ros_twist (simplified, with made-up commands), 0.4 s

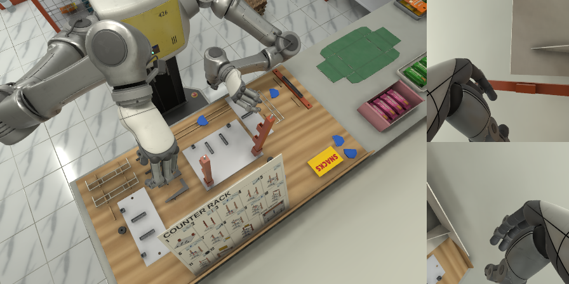R 654 -234 1246, 11 -48 -87, 98 21 1, 30, tips 15 27 134, 25 74 136, 6 74 135, -11 74 131. L 577 148 1037, 78 53 -33, -62 60 -51, 26, tips 15 -21 123, 17 -79 123, 7 -47 80, -11 -43 71. Base. Camera 839 -190 1701, -33 19 -92, 54 84 -2

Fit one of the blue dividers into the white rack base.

right_twist: {linear: {x: 0.000, y: 0.000, z: 0.000}, angular: {x: 0.00, y: 0.00, z: 0.00}}
right_gripper: {position: 0.030}
right_thumb: {thumb_x: 0.000, thumb_y: 0.000, thumb_z: 0.000}
right_index: {index_x: 0.000, index_y: 0.000, index_z: 0.000}
right_middle: {middle_x: 0.000, middle_y: 0.000, middle_z: 0.000}
right_ring: {ring_x: 0.000, ring_y: 0.000, ring_z: 0.000}
left_twist: {linear: {x: 0.098, y: 0.181, z: 0.033}, angular: {x: -0.51, y: 0.09, z: 0.52}}
left_gripper: {position: 0.028}
left_thumb: {thumb_x: 0.001, thumb_y: 0.005, thumb_z: -0.003}
left_index: {index_x: -0.002, index_y: -0.010, index_z: 0.002}
left_middle: {middle_x: 0.000, middle_y: 0.000, middle_z: 0.003}
left_ring: {ring_x: 0.000, ring_y: 0.001, ring_z: 0.003}
cmd_vel: {linear: {x: 0.000, y: 0.000}, angular: {z: 0.000}}
